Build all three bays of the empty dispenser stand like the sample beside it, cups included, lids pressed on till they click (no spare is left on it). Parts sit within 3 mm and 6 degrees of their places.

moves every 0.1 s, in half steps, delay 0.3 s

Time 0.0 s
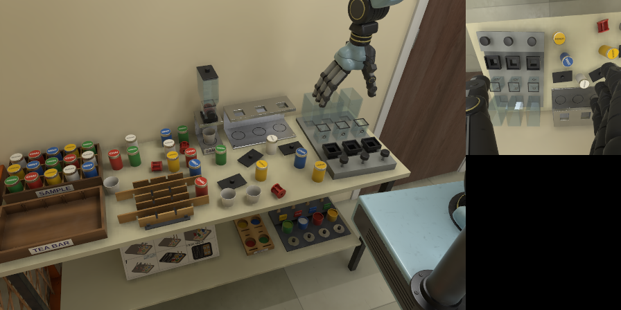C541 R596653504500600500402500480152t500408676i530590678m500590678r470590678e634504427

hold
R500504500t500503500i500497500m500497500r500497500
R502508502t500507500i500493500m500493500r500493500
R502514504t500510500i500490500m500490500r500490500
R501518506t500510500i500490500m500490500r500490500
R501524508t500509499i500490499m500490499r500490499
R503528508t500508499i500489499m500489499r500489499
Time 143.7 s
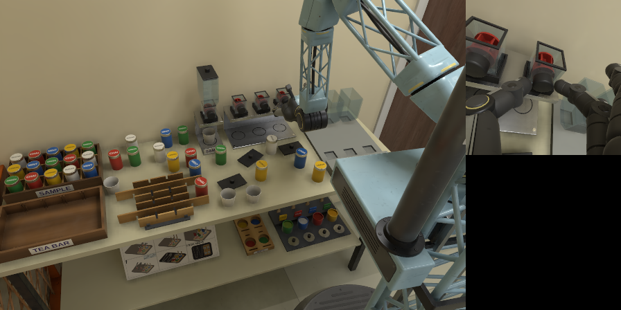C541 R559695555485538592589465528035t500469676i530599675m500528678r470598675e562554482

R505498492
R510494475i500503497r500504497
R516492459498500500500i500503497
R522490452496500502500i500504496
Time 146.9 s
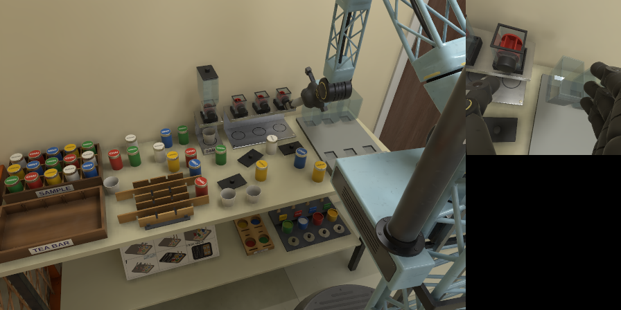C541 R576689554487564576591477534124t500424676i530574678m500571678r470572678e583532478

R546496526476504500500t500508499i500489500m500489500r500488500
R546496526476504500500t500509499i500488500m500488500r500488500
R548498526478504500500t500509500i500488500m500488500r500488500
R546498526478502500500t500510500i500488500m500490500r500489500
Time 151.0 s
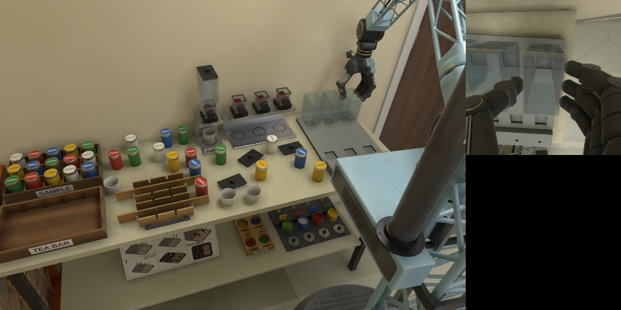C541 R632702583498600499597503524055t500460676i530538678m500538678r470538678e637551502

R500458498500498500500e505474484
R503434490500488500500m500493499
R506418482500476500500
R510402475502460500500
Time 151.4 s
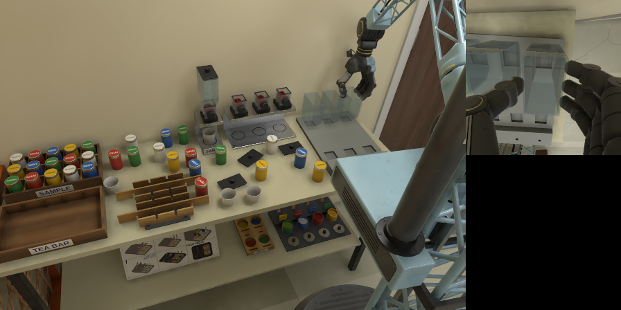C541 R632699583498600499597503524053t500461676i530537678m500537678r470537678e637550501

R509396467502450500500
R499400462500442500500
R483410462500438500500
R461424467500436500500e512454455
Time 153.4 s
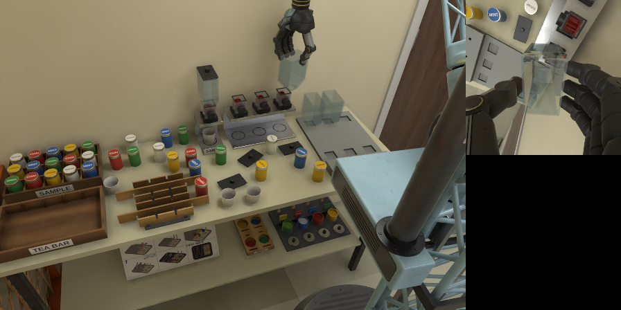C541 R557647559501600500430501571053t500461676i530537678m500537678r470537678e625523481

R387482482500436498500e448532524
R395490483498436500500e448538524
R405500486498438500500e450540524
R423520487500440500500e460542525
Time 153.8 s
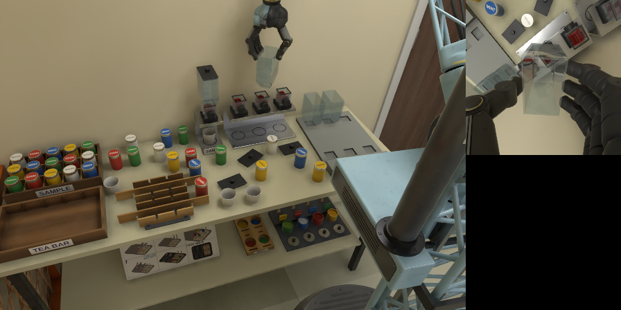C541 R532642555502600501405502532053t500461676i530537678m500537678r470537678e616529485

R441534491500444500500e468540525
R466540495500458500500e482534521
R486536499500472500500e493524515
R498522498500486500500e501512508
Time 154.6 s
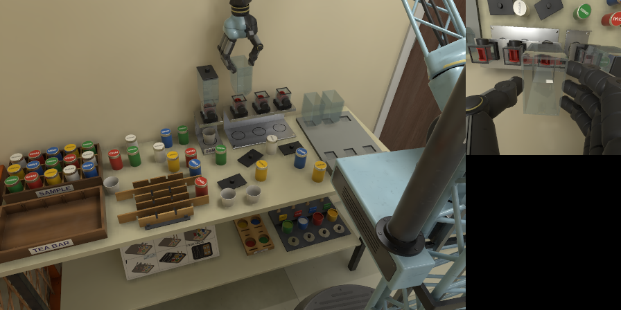C541 R510651552503600501405503469053t500461676i530537678m500537678r470537678e602543494

R500504498502498502500
R498508496
R498510496
R496510498502500502500
R498510498
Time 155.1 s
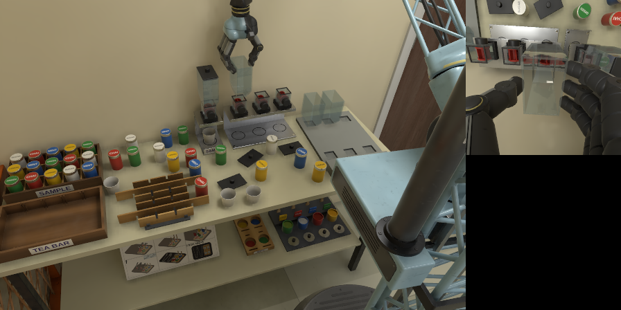C541 R510651552502600502405503468053t500461676i530537678m500537678r470537678e603543494

R502510498
R500510500
R500510500
R500510500
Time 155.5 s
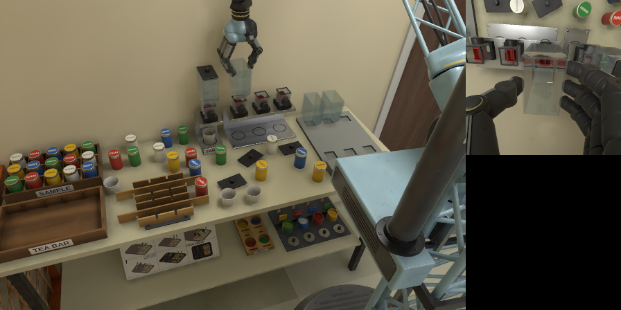C541 R510653551501600503405502468053t500461676i530537678m500537678r470537678e603543494

R502510500
R500510500
R500506498
hold
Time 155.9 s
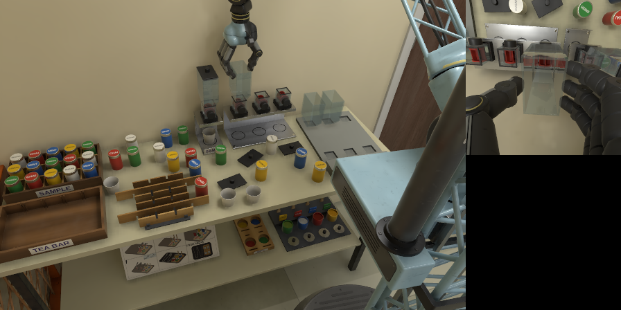C541 R510656551501600503405502468053t500461676i530537678m500537678r470537678e603544495

hold
hold
Rt500508498i500496499m500497499r500496499
Rt500501500i500499500m500499500r500499500
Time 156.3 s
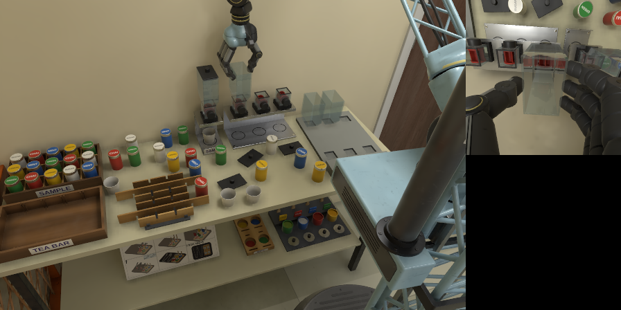C541 R510657551501600503405502468053t500460676i530537678m500537678r470537678e602544495

Rt500499500i500501500m500501500r500501500
hold
Rt500499500i500501500m500501500r500501500
Ri500502500m500502500r500502500
Rt500496500i500505500m500505500r500505500
Rt500494500i500506500m500506500r500506500
Rt500495500i500504500m500504500
Rt500497500
R500492500t500499500
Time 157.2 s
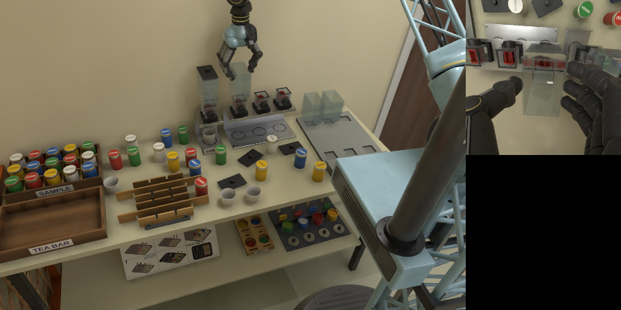C541 R510657551501600503405502468060t500457676i530541678m500541678r470541678e602545495

R500472500
R500450500
R500434498
R502428498e509476483
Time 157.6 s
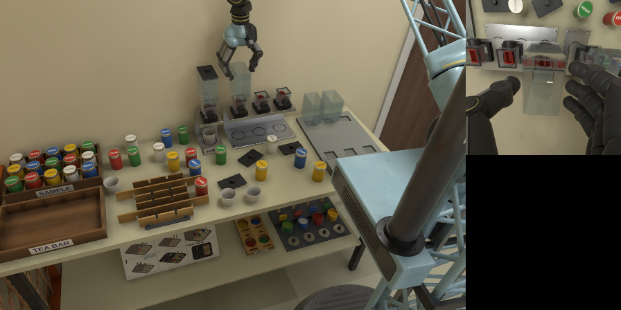C541 R510656551501600503405502468066t500454676i530544678m500543678r470544678e602544495

R502426500e509476485
R506426501e509476483
R514422503e514472481
R532432507t500501500i500499500m500499500r500499500e523474484
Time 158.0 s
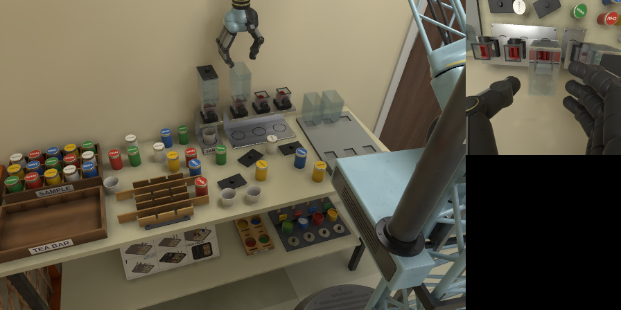C541 R510642551501600503405502468066t500454676i530544678m500543678r470544678e604539492

R561458517500502498500t500504500i500498500m500498500r500498500e539474487
R580498525t500501500i500499500m500499500r500499500e550484496
R590538528498502500500t500501500r500499500
R588564528498502500500
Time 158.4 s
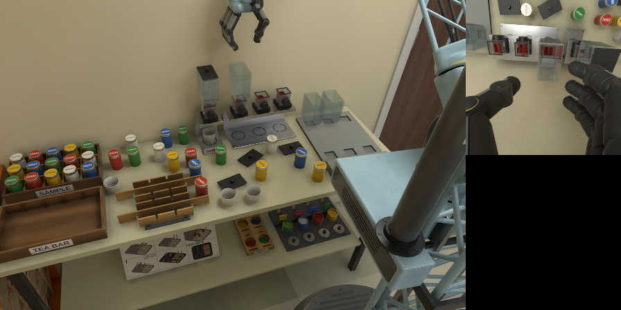C541 R515627552501600503405502468066t500454676i530543678m500543678r470544678e607533488

R586578525498504500500
R586582525
R586584525500502498500e548522520
R586584525500502498500
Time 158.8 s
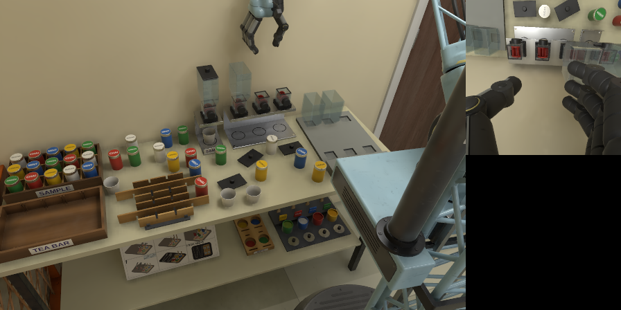C541 R533636558501600503405502470064t500455676i530543678m500542678r470543678e619532488

R586584525498504500500
R586582525
R586582525500502500500
R584582525
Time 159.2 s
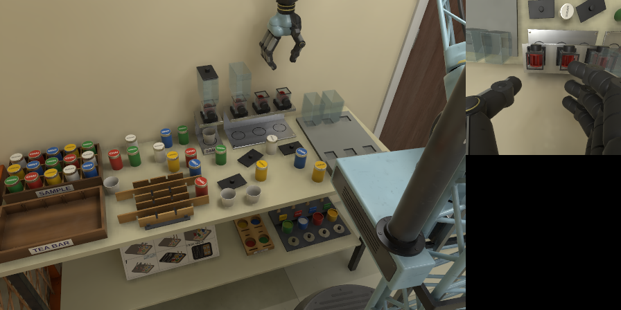C541 R551654563502600502404503472064t500455676i530543678m500542678r470543678e629536492

R584582525500502500500e544540522
R584582525500504500500e544542522
R580578525e538540519
R571566520500502498500e531536517
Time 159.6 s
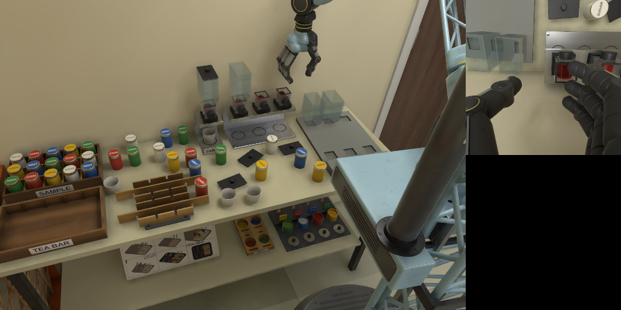C541 R569672568502600501404502473064t500455676i530543678m500542678r470543678e637542496

R551550514
R533532509
R516514503
hold
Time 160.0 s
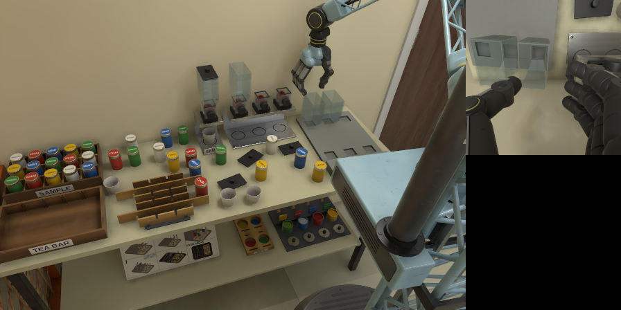C541 R585687573503600500403503475064t500455676i530543678m500542678r470543678e646551501

hold
R502516496500502500500
R508532495
R508540495
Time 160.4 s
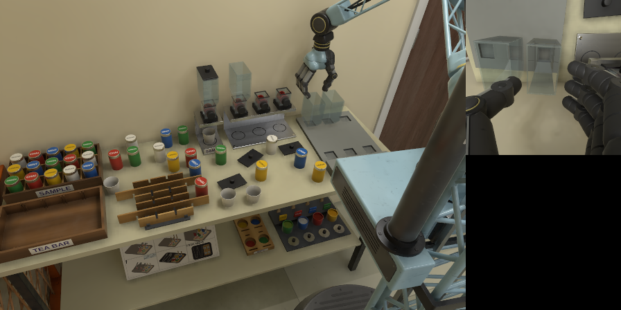C541 R588690574503600501403503475064t500455676i530543678m500542678r470543678e648553502

R504538496
R500534498
R500530500t500502500i500498500m500498500r500498500
R500518500t500506500i500495500m500495500r500494500
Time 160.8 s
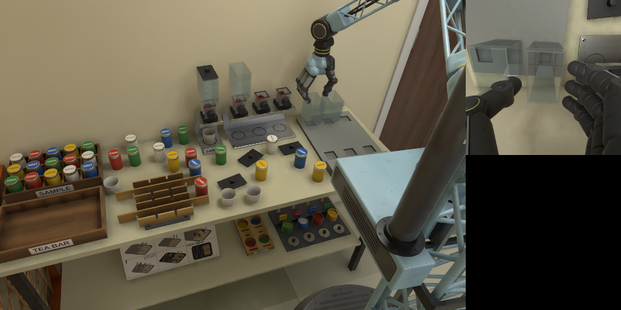C541 R590697573503600501403503476064t500455676i530543678m500542678r470543678e648556503

Rt500509500i500491500m500491500r500491500
Rt500511500i500489500m500489500r500489500
Rt500502499i500499499m500500499r500499499
Rt500507498i500499499m500499499r500499499
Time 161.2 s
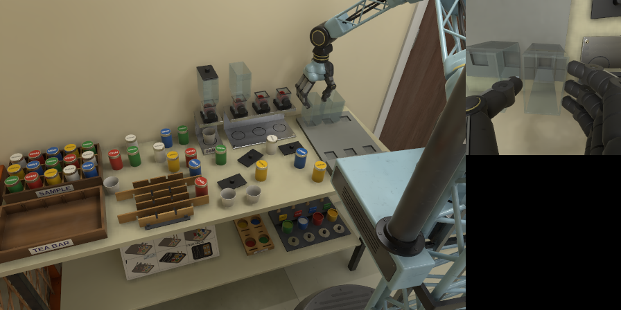C541 R590702573503600501403503476058t500458676i530540678m500540678r470540678e647559505

Rt500512497i500497499m500497499r500497499
Rt500512497i500495499m500495499r500495499
R500496500t500512498i500493499m500493499r500493499
R500480500r500492499
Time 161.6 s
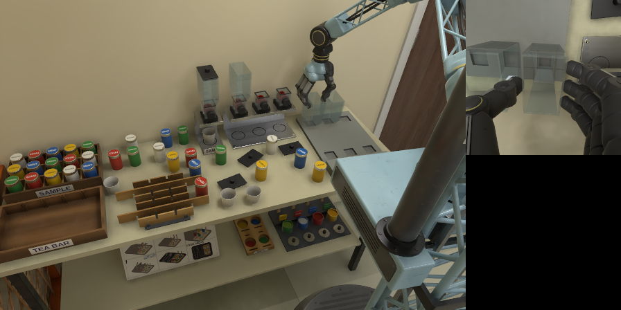C541 R590702573503600501403503476055t500460676i530538678m500538678r470538678e647559505

R500460500
R500442500m500493499e513470483
R500430500
R500426500
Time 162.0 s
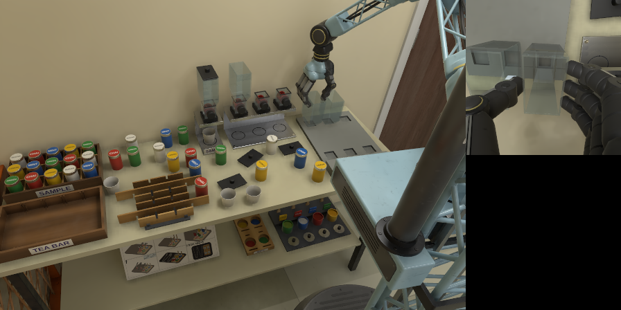C541 R590699573503600501403503476053t500461676i530538678m500538678r470538678e647558504

R498424500
R498424498
R496424498
R486422495e502468476
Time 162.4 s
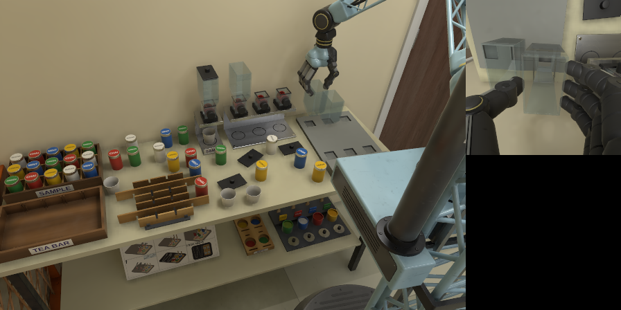C541 R590685573503600501403503476053t500461676i530538678m500538678r470538678e649550500

R474420496
R462420493
R449422488500498500500
R431432482
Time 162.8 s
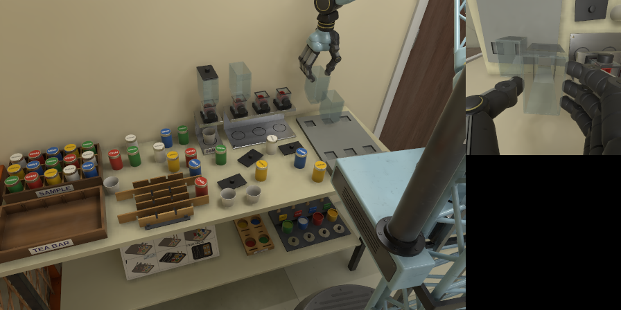C541 R588669572503600501403503476053t500461676i530538678m500538678r470538678e650542494

R415444479500498500500
R402456478498496500500e450492502
R390468475e443502507
R384480472500496500500e435506511
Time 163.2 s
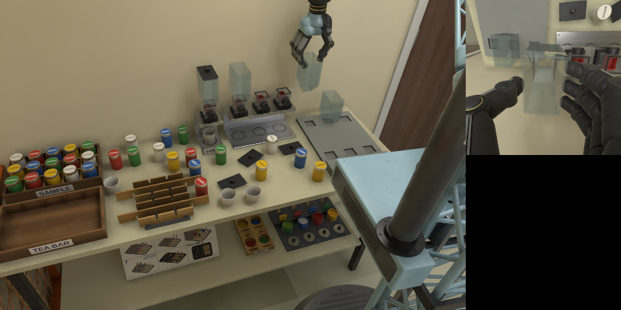C541 R576653569502600501403503475053t500461676i530538678m500538678r470537678e644535490

R382488470e431508510
R386494470502496500500e431512510
R398504475500496500500
R427514482500496500500
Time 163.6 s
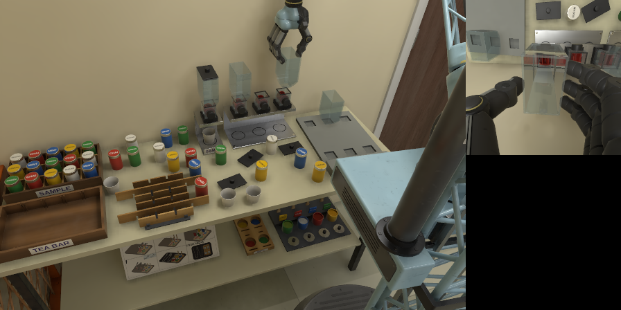C541 R552647564503600501404503473053t500461676i530538678m500538678r470537678e632534491

R459522490
R484516495
hold
hold
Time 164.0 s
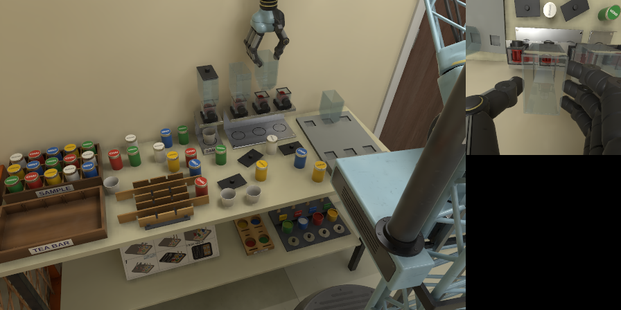C541 R533649559503600501405504470053t500461676i530538678m500538678r470537678e619538493

hold
R500500500
R500504502500498500500
R502508502
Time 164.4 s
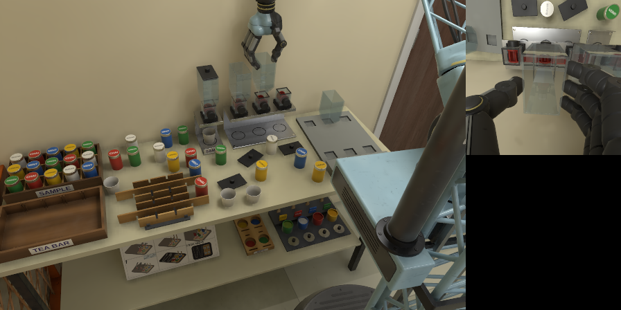C541 R532650559503600501405503470053t500461676i530538678m500538678r470537678e617539494

R502510500500498500500
R502512500
R500512500500498502500
R500512500
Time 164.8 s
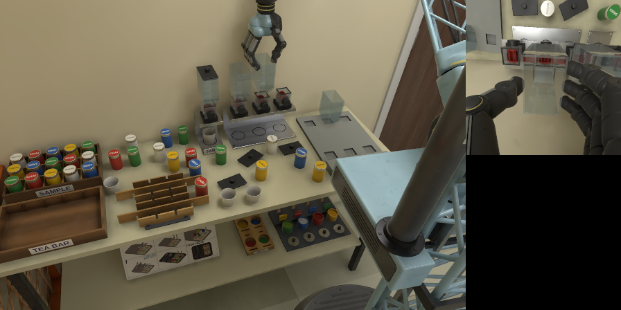C541 R532652559503600501405503469053t500461676i530538678m500538678r470537678e617539494

R502510500500500500500
R502508500
R500510500
R500510500
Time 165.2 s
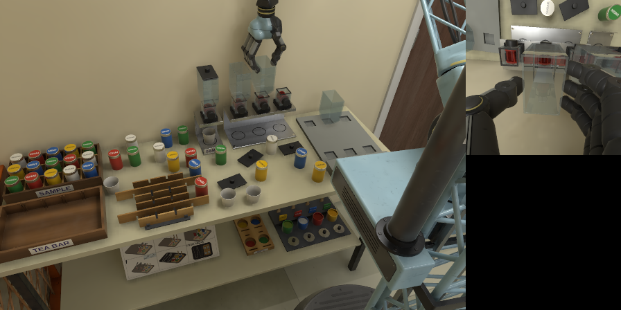C541 R532654559502600501405502468053t500461676i530538678m500538678r470537678e617540495

R500510498
hold
hold
hold
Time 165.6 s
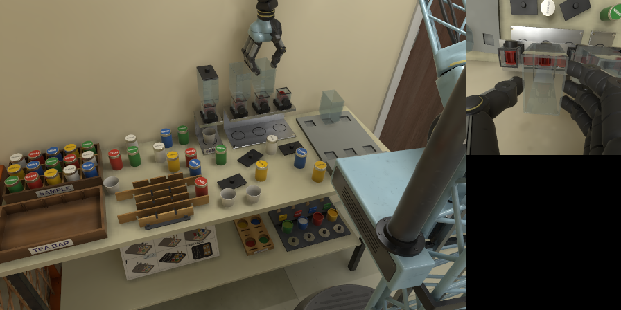C541 R532657559503600501405503468053t500461676i530538678m500538678r470537678e617541495

Rt500510498i500495499m500495499r500495499
Rt500504500i500498500m500498500r500498500
Rt500499500i500501500m500501500r500501500
hold
R500502500t500499500i500501500m500501500r500501500
Ri500501500m500501500r500501500
Rt500498500i500503500m500503500r500503500
Rt500494500i500506500m500507500r500507500
Rt500493500i500505500r500506500
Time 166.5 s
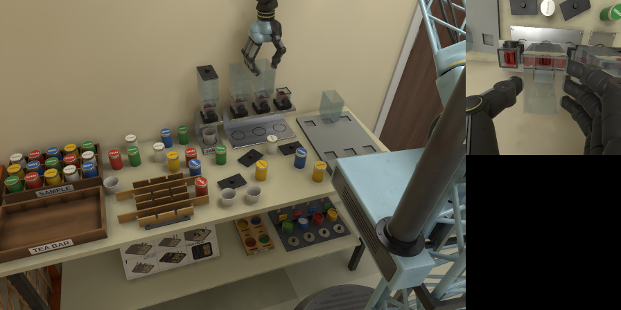C541 R532657559502600501405503468056t500459676i530539678m500539678r470539679e617541495

Rt500496500i500503500m500504500r500503500
R500496500m500501500
R500480500
R500458500
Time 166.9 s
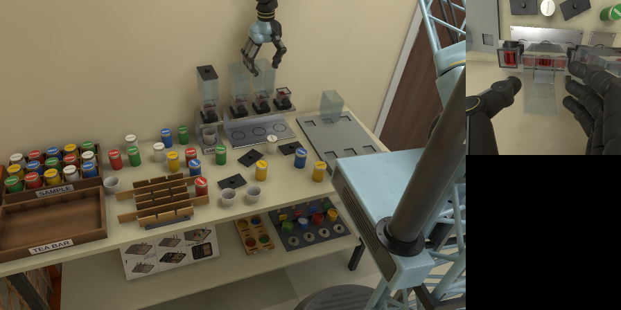C541 R532657559502600501405503468067t500454676i530544678m500544678r470544679e617542496

R502440498e509480487
R502432498m500499500
R502428500
R502426500
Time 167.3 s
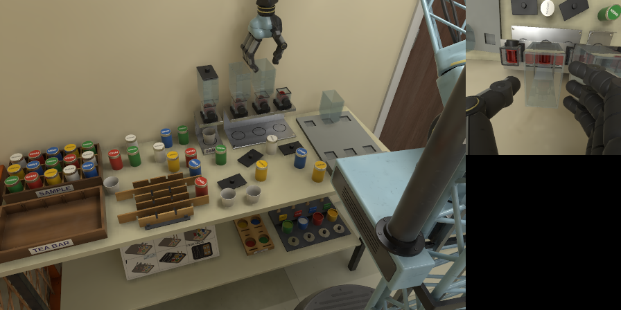C541 R532651559502600501405503468068t500453676i530544678m500545678r470544679e617540494

R510424503
R522424506t500502500i500499500m500499500r500498500
R549448510498502500500t500503500i500498500e533478485
R575478518t500501500i500499500e551486490
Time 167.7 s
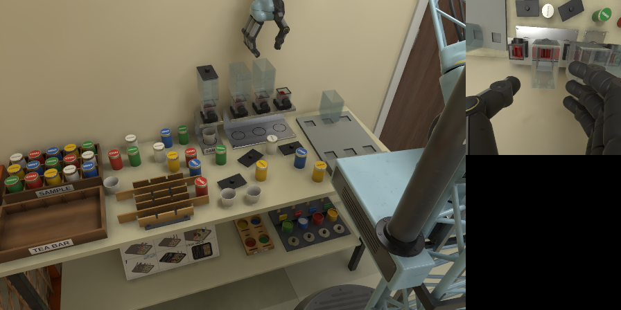C541 R533636559502600502405503468067t500453676i530544678m500544678r470544679e619534490

R588522524498502500500t500501500m500499500e556498499
R590556522500504502500e556506505
R586576521e553514511
R586582521500502500500
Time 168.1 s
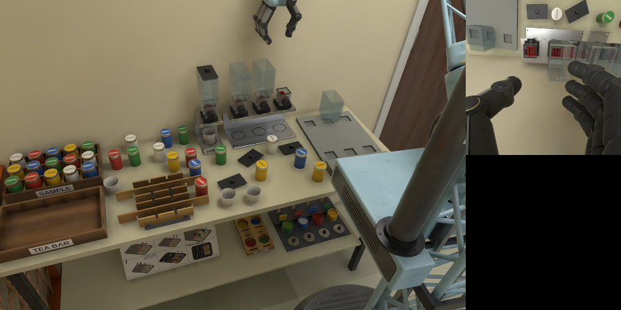C541 R545627562502600501405502469065t500455676i530543678m500544678r470543679e625529486

R586584521498502500500
R586584521
R585584521500504502500
R585584519e549532516
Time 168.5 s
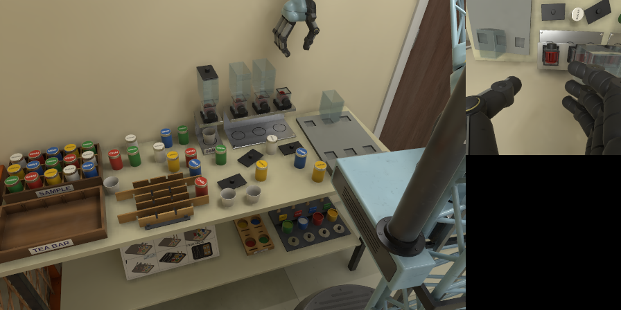C541 R563643566502600501404502471065t500455676i530543678m500543678r470543679e636532488

R585584521e551536518
R586584521500502500500e547538518
R587584519500504500500e545540516
R585582521
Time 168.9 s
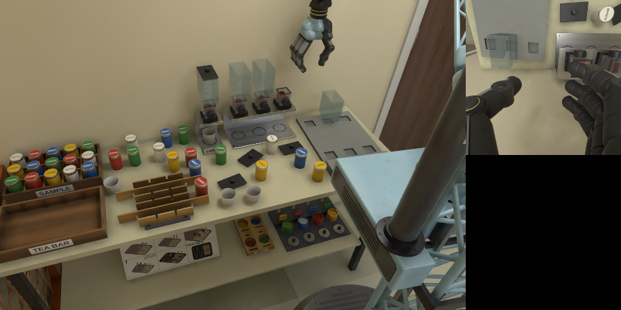C541 R581661571501600500404501473065t500455676i530543678m500543678r470543679e646538492

R581580519500502502500
R575574518
R559558515502502500500
R541538510
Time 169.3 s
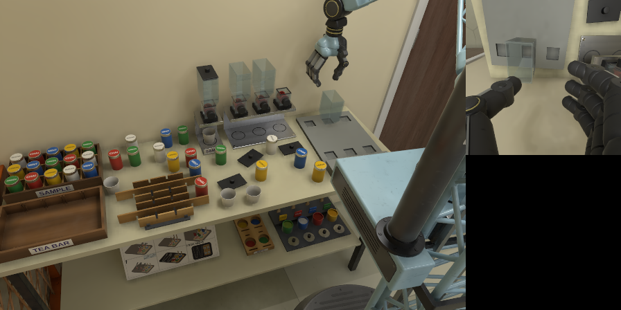C541 R599679575501600500403500475065t500455676i530543678m500543678r470543679e656547496

R520518506
hold
hold
hold
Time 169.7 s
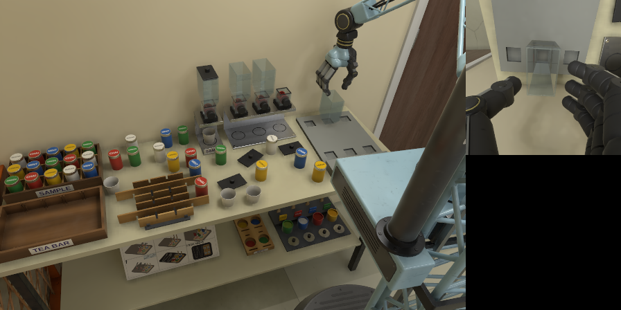C541 R610690578500600500403500476065t500455676i530543678m500543678r470543679e662554498

R498516498500502500500
R498532498
R498538500
R498534500
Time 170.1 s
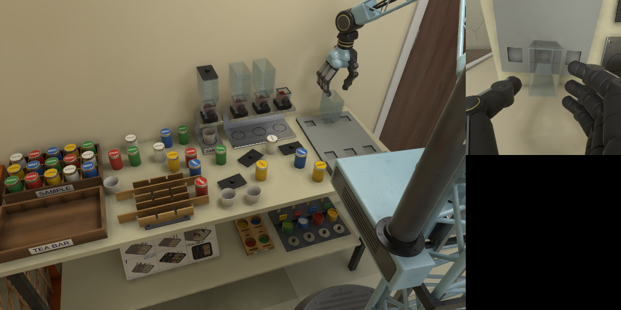C541 R611691578500600500403500476065t500455676i530543678m500543678r470543679e662554498

R498532498e503522510
R500528498t500502500i500498500m500498500r500498500
R502516500t500506500i500495500m500495500r500494500
Rt500509500i500491500m500491500r500491500
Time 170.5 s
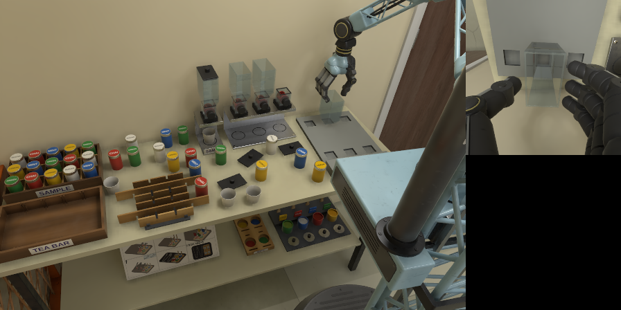C541 R610699578500600500403500477065t500455676i530543678m500543678r470543679e661558501

R498500500t500511500i500489500m500489500r500489500
Rt500501500i500494500m500495500r500499500
Rt500504498i500499499m500500499r500498499
Rt500510497i500498499m500498499r500497498
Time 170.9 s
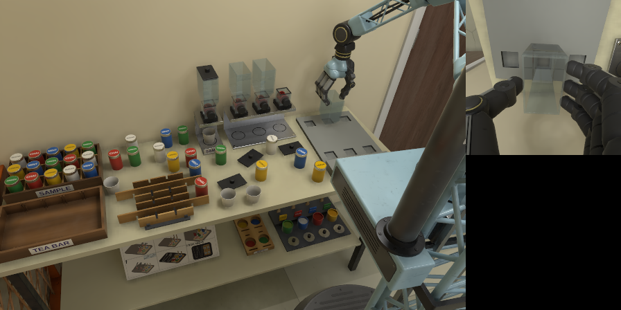C541 R610701578500600500403500476055t500459677i530538678m500538678r470538679e662561502

Rt500515496i500496498m500496498r500494498
R500496500i500494499m500494499
R500480500r500493499
R498462500
R490440497
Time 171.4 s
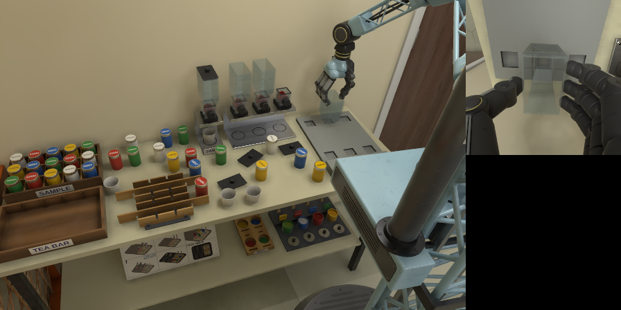C541 R610702578500600500403500477054t500460676i530537678m500537678r470537678e662561502

R480426494
R464422493
R451422490498498500500
R439422487e475464486
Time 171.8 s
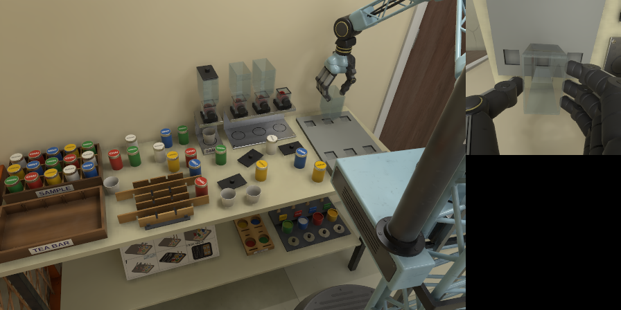C541 R610695578500600500403500477053t500461676i530537678m500537678r470537678e662556500

R431422486500498500500e473464486
R423422483500498500500
R415422481500496500500
R411422480
